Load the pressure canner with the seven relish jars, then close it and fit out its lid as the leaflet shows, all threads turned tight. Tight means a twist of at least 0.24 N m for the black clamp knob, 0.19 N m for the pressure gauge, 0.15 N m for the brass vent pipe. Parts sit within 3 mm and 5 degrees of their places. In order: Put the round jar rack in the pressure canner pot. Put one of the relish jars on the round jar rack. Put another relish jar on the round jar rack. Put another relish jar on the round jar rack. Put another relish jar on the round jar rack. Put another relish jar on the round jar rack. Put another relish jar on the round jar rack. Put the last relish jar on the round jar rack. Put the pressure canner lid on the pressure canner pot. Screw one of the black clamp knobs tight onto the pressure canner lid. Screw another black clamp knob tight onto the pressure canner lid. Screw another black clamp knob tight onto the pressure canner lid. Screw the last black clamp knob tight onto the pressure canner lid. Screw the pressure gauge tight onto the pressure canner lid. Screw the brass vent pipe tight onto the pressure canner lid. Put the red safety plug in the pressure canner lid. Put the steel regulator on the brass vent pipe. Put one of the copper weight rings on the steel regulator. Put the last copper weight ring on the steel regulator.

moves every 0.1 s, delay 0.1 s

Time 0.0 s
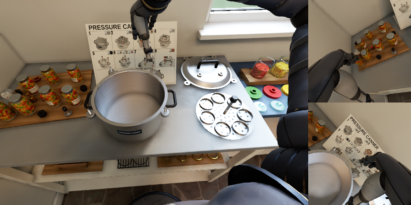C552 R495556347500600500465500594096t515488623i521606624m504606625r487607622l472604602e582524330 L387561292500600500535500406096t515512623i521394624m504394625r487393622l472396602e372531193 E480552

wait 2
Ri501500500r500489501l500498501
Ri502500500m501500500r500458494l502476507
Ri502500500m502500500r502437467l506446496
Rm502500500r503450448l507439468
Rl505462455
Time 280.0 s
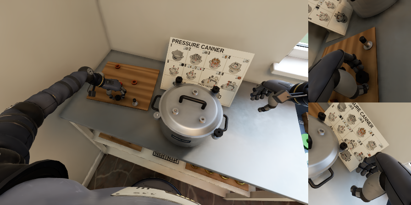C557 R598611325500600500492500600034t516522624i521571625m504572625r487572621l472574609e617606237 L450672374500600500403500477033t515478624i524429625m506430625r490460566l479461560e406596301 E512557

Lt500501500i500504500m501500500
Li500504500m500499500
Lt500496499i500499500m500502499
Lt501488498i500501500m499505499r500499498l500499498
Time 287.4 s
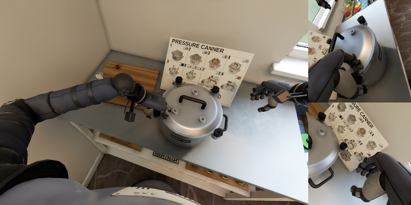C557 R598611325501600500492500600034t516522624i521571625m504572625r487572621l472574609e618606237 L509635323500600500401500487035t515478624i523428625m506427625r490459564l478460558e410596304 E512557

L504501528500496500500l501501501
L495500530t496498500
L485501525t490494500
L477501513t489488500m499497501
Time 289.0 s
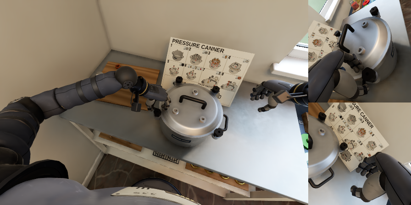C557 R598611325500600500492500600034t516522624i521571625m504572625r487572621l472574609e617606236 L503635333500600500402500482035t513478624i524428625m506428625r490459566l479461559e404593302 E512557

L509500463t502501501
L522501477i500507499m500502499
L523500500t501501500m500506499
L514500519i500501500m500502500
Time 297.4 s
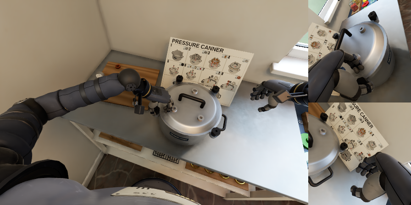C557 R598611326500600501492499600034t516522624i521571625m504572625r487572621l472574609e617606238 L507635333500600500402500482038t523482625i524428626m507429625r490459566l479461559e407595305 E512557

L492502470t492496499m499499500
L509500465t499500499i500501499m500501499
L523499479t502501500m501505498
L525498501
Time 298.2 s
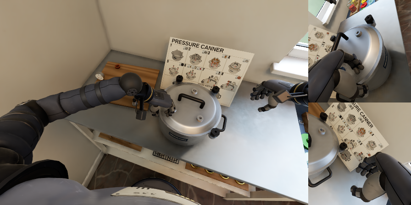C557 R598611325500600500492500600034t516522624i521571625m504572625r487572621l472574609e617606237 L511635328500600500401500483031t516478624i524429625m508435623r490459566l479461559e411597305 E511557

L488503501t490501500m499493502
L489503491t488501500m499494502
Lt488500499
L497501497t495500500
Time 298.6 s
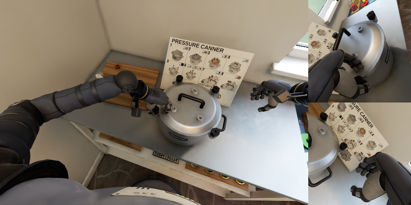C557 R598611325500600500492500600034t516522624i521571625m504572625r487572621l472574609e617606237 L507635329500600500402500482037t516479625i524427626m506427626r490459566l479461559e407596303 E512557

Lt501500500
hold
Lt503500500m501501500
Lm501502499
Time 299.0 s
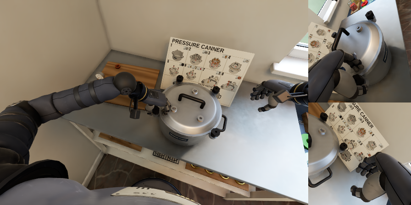C557 R598611325500600500492500600034t516522624i521571625m504572625r487572621l472574609e617606237 L506635328500600500402500482038t514479624i524427626m506425626r490459566l479461559e407596302 E512557

Lm501502499
hold
Lm500501500
hold
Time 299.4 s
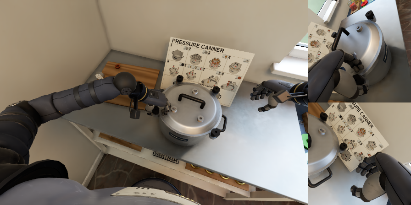C557 R598611325500600500492500600034t516522624i521571625m504572625r487572621l472574609e617606237 L506636328500600500402500482037t515479624i524427626m507427625r490459566l479461559e407596302 E512557

L500500500
hold
hold
Lt500503500i500497500m500497500
hold
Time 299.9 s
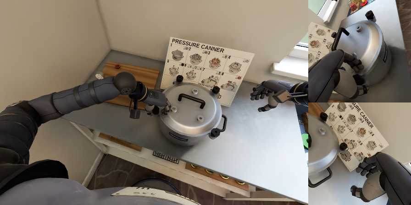C557 R598611325500600500492500600034t516522624i521571625m504572625r487572621l472574609e617606237 L506636328500600500402500482036t515479624i524427626m507428625r490459566l479461559e407596302 E512557

hold
hold
L498500504
L495500511
L495500512
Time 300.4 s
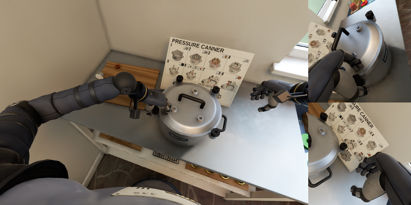C557 R598611325500600500492500600034t516522624i521571625m504572625r487572621l472574609e617606237 L506636329500600500402500482042t515482624i524424626m507425625r490459566l479461559e406595302 E512557

L497500507
hold
hold
hold
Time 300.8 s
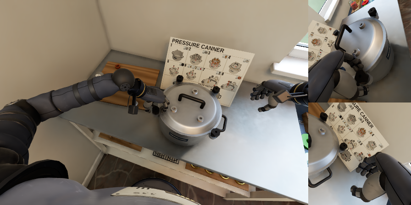C557 R598611325500600500492500600034t516522624i521571625m504572625r487572621l472574609e617606237 L504636332500600500402500482042t515482624i524424626m507425625r490459566l479461559e406595303 E512557

Lt500494500i500506500m500505500
hold
Li500506500m500505500
Lt500496500i500506500m500505500
Lt500496500i500506500m500505500
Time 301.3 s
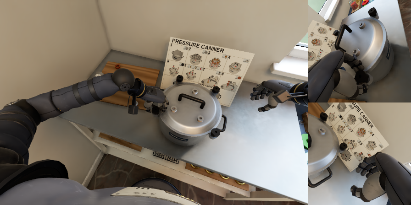C557 R598611325500600500492500600034t516522624i521571625m504572625r487572621l472574609e617606237 L504636332500600500402500482031t515477624i524430626m507430625r490459566l479461559e406595303 E512557

Lt500501500i500506500m500501500
Lt501487497i499507498m499506498r500500499l500499499
Lt503473491i498513496m499512495r500500497l500500498
Lt504467488i497515495m499515494l501500497
Li497515494r500500497l501500497
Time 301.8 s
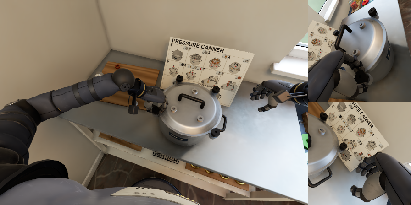C557 R598611325500600500492500600034t516522624i521571625m504572625r487572621l472574609e617606237 L504636332500600500402500482025t515474624i524434626m506433625r490459564l479461558e406595303 E512557

Lt504467488i497517494m500516494r500500497
Li498518494r500500497l500500498
L500500500500503500500t504466487r500500497l500500498
L500500500500508500500
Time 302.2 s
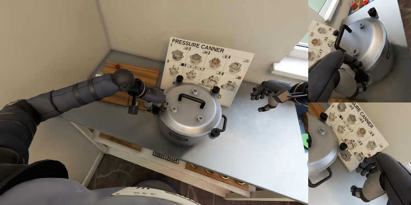C557 R598611325500600500492500600034t516522624i521571625m504572625r487572621l472574609e617606237 L504636332500600500402500482025t515474624i524434625m506433625r490460561l479461555e406595303 E512557

L500500500500513500500t504465486i497519494m499517493r500499497l500499498
L501500500500516500500t504464485i496519493l500499498
L501500500500517500500m499518492
L500500500500518500500t504463484i496519493r499499498l500499499
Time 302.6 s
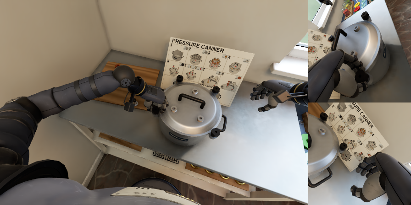C557 R598611325500600500492500600034t516522624i521571625m504572625r487572621l472574609e617606237 L505636332500600500400500502024t515474624i524435626m506434625r490459558l479460552e408593306 E512557

L501500501500517500500
L501500501500516500500
L501500501500514500500
L501500500500512500500t501463484i498520493m500516493r500499499l500499499
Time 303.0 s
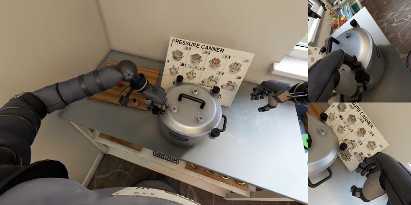C557 R598611325500600500492500600034t516522624i521571625m504572625r487572621l472574609e617606237 L505636332500600501403500526024t517474624i523434626m505435625r490458556l478459552e411592309 E512557

L501500500500508500500
L501500500500505500500t499463484
L500500500500503500500
hold
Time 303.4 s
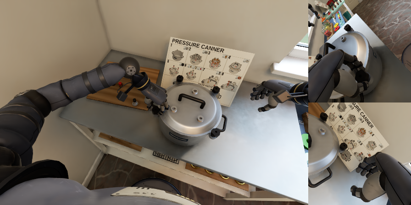C557 R598611325500600500492500600034t516522624i521571625m504572625r487572621l472574609e617606237 L505636332500600500406500535024t518474624i524434626m505435625r490457556l478458551e413592309 E512557

hold
hold
Lt498464484m501516493
L505500498500498500500t498481494i498510497m501508497e501498502
L514500495500492500500t501500500i500501500m499500500
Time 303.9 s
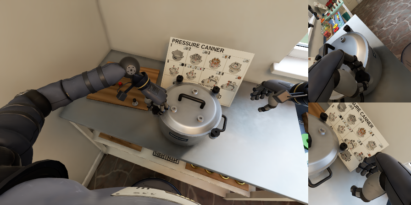C557 R598611325500600500492500600034t516522624i521571625m504572625r487572621l472574609e617606237 L505636332500600500407500536024t517474624i525435626m506435625r490457556l478458551e413591310 E512557

L516500501500488500500t501500500i500498500m499498500
L513500514500487499500t501498500i500494501m499495501
L500500519500487499500t500495499i500493500m500494500
L483501514500486499500t497495499i500493500m500489502r500501502l500501501
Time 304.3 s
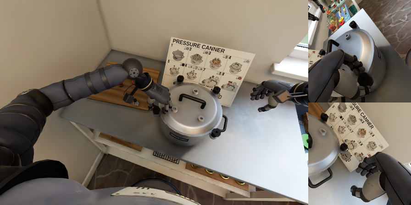C557 R598611325501600500492500600034t516522624i521571625m504572625r487572621l472574609e618606237 L509635335500600501402500520034t518484625i524433626m505436623r490457556l478458551e414592310 E512557

L477502494500486500500t498498499m501489502r500502506l501503503
L483501470500486500500i500498500m501496501r500501504l500501504
L500500463500487500500t498499500m501501500r500501503l501501503
L519500477500487500500i499506499r500501505l501501505
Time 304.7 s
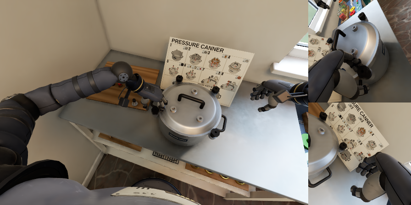C557 R598611325500600500492500600034t516522624i521571625m504572625r487572621l472574609e617606236 L502635329501600501400501500041t516479624i524425626m505421626r490459560l478460554e404592302 E512557

L525500499500488500500m501507499
L517500518499490501500i500501500m500502500r500500504l500500504
L504501528499493500500
L494501532m500495502
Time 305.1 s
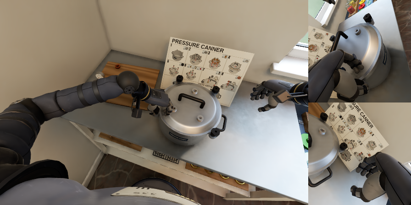C557 R598611325500600500492500600034t516522624i521571625m504572625r487572621l472574609e617606237 L509635330500600499401500484036t521482625i524430625m506433624r490460565l479461559e409595305 E512557

L484502527t490495499i500496501m500492502
L475503516t486495499m500492502
L479503495t486494499m500494501
L493501469500500501500t495497500m500500501
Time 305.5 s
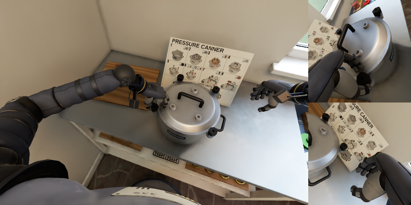C557 R598611325500600500492500600034t516522624i521571625m504572625r487572621l472574609e617606237 L503635337501600500402501482038t517480624i524427626m506427625r490460566l478461560e406593304 E512557

L504499469t501500500i500503499m500502499
L509499493m500506499
L509499512t503501500
L505501513
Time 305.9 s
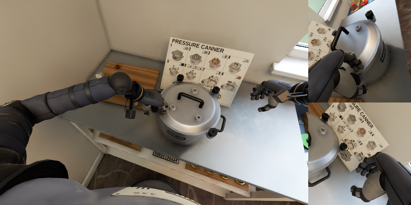C557 R598611326500600501492500600034t516522624i521571625m504572625r487572621l472574609e617606238 L503635330500600500402500481035t513478624i524428625m506427625r490460566l478461560e404594303 E512557

hold
hold
hold
hold
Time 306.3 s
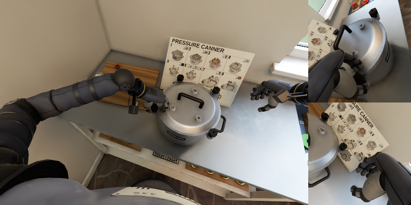C557 R598611325500600500492500600034t516522624i521571625m504572625r487572621l472574609e617606236 L505636332500600500402500482035t515478624i524428625m506428625r490460566l478461560e406594303 E512557

hold
Lt500504500i500496500m500496500
hold
hold
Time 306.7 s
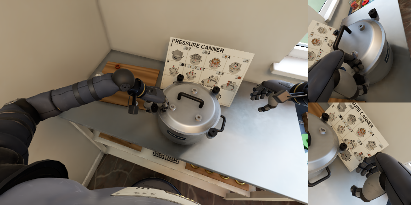C557 R598611325500600500492500600034t516522624i521571625m504572625r487572621l472574609e617606236 L504636332500600500402500482039t515480624i524426625m506426625r490460566l478461560e406594303 E512557

hold
L499500502m500498500
L497500508m500499500
L496500510
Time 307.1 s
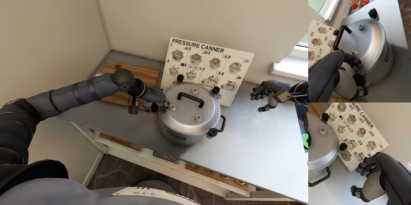C557 R598611325500600500492500600034t516522624i521571625m504572625r487572621l472574609e617606237 L504636333500600500402500482043t515482624i524424625m506424625r490460566l478461560e406594303 E512557

hold
L499500501
hold
hold
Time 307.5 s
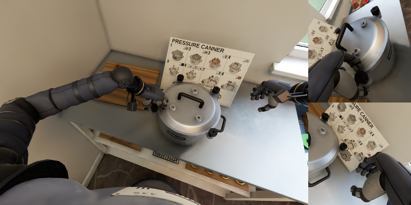C557 R598611325500600500492500600034t516522624i521571625m504572625r487572621l472574609e617606237 L503636335500600500402500482043t515482624i524424625m506424625r490460566l478461560e406593303 E512557

hold
hold
Lt500495500i500504500m500505500
hold
Li500504500m500505500
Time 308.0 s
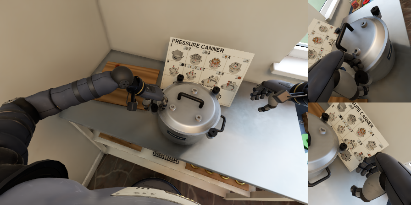C557 R598611325500600500492500600034t516522624i521571625m504572625r487572621l472574609e617606237 L503636335500600500402500482039t515480624i524426625m506426625r490460566l478461560e406593303 E512557

Lt500497500i500504500m500505500
Lt500497500i500504500m500505500
Lt500497500i500504500m500502500
Lt500496500i500504500m500500499
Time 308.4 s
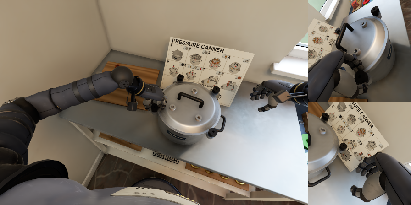C557 R598611325500600500492500600034t516522624i521571625m504572625r487572621l472574609e617606237 L503636335500600500402500482030t515476624i524432625m506431626r490460566l478461560e406593303 E512557

Lt500501500i500504500
Li500504500
Lt501487497i499505499m500507498r500500499l501500499
Lt502475493i498510497m500512496r500500497l501500497
hold
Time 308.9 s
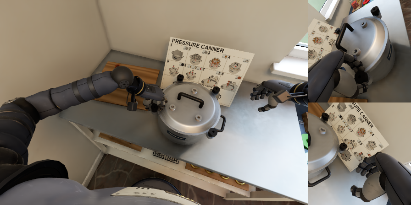C557 R598611325500600500492500600034t516522624i521571625m504572625r487572621l472574609e617606237 L503636335500600500402500482026t515474624i524434625m506432625r490460565l479461558e405593303 E512557

Lt502474492i498512496m499512496r500500497l501500497
L500500501t502475492r500500497l501500498
L500500501500503500500l500500498
L500500501500507500500r500500497l500500498
